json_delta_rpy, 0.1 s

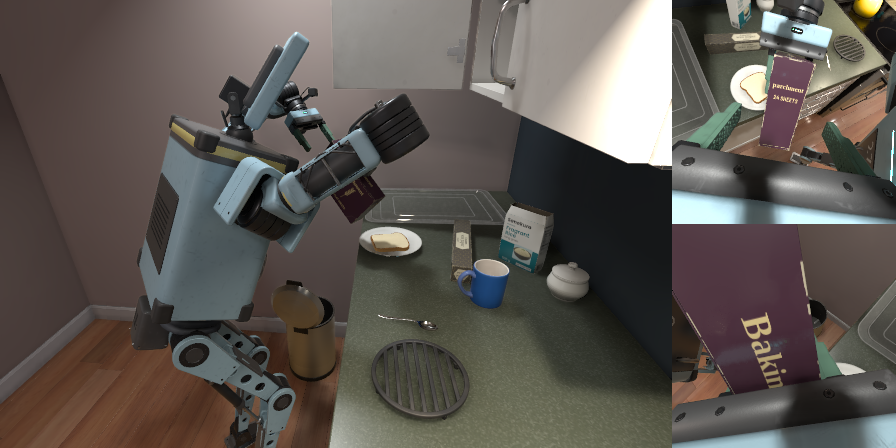R 383 -82 1133, -17 64 -75, 97 25 -1, 49. L 357 16 1229, 17 -72 -67, -97 -24 0, 99. Camera -198 -950 1475, 48 77 -42, 84 -54 -2

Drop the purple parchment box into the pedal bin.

{"right": {"grip": 0.42}, "left": {"position": {"x": 1.8, "y": -4.7, "z": -4.9}, "grip": 0.87}}
